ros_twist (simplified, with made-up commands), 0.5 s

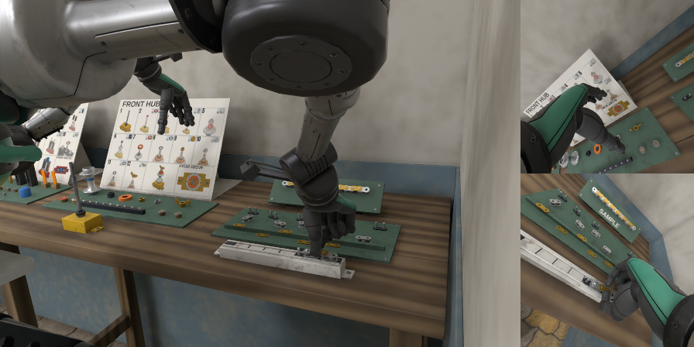R 406 -403 37, 0 0 -100, 100 1 0, 2, tips 18 33 107, 19 56 108, 6 43 74, -10 40 66, -21 39 60. L 589 24 223, 0 0 -100, -100 0 0, 96, tips 15 12 123, 21 -106 124, 4 -106 125, -13 -107 122, -28 -104 102. Base. Camera -210 -598 370, 86 43 -28, 43 -90 -6

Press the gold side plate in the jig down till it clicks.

right_twist: {linear: {x: 0.000, y: 0.001, z: -0.012}, angular: {x: 0.00, y: 0.00, z: 0.00}}
right_gripper: {position: 0.000}
right_thumb: {thumb_x: 0.000, thumb_y: 0.010, thumb_z: -0.001}
right_index: {index_x: 0.001, index_y: -0.006, index_z: -0.002}
right_middle: {middle_x: 0.000, middle_y: 0.000, middle_z: 0.000}
right_ring: {ring_x: 0.000, ring_y: 0.000, ring_z: 0.000}
right_little: {little_x: 0.000, little_y: 0.000, little_z: 0.000}
left_twist: {linear: {x: 0.000, y: 0.000, z: 0.000}, angular: {x: 0.00, y: 0.00, z: 0.00}}
left_gripper: {position: 0.096}
left_thumb: {thumb_x: 0.000, thumb_y: 0.000, thumb_z: 0.000}
left_index: {index_x: 0.000, index_y: 0.000, index_z: 0.000}
left_middle: {middle_x: 0.000, middle_y: 0.000, middle_z: 0.000}
left_ring: {ring_x: 0.000, ring_y: 0.000, ring_z: 0.000}
left_little: {little_x: 0.000, little_y: 0.000, little_z: 0.000}
cmd_vel: {linear: {x: 0.000, y: 0.000}, angular: {z: 0.000}}
